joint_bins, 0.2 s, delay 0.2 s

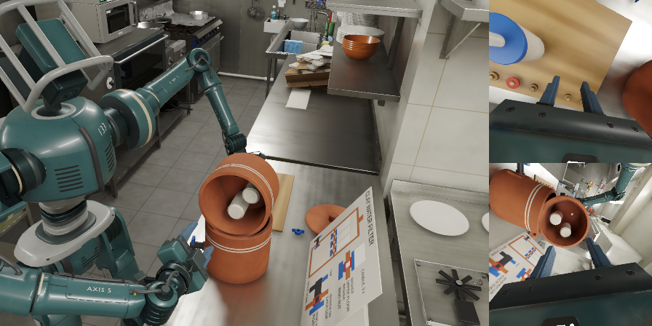R joints 97 34 -116 82 16 59 123, 475 0 307, -25 96 -10, -58 -7 81, 60. L joints -9 113 -38 114 -94 30 49, 306 498 78, 17 4 -98, 42 -91 4, 41. Torso joints 487. Base. Camera 887 -551 919, -42 75 -51, 86 51 4

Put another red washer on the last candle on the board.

128 128 128 128 128 128 128 139 149 127 102 107 161 146 70 95 128 128 128 128
